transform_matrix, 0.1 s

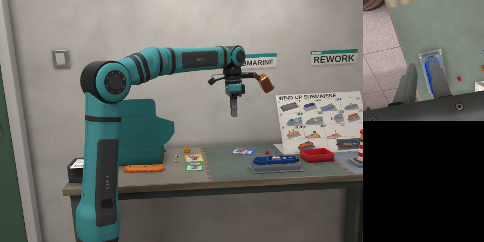R 304 -579 1050, -1 -2 -100, 96 -27 0, 21. Base. Camera -933 0 1310, 94 -27 -20, -29 -96 -5
matrix: 0.267 0.964 -0.006 0.304 0.964 -0.267 -0.016 -0.579 -0.017 -0.002 -1.000 1.050; gripper: 0.021
base: 0.000 0.000 0.000

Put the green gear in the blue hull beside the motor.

matrix: 0.267 0.964 -0.006 0.318 0.964 -0.267 -0.024 -0.502 -0.024 0.001 -1.000 1.067
